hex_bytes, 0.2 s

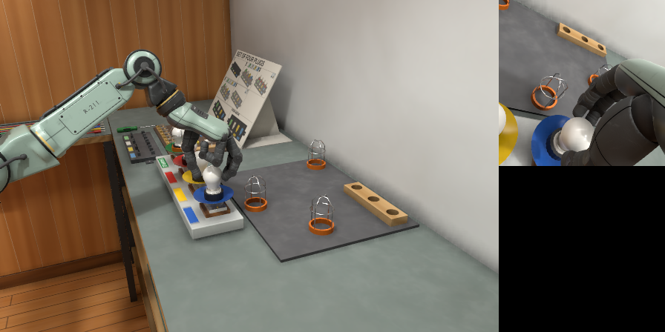R -95 383 868, 0 100 0, 100 0 -4, 45, tips 19 24 148, 31 89 150, 8 89 150, -14 51 67. Base. Camera 512, -1 39 92, 100 3 0

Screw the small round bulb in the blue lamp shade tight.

8017FC7FB7F88024F399480080080080080080080080F8018007F3834800800800
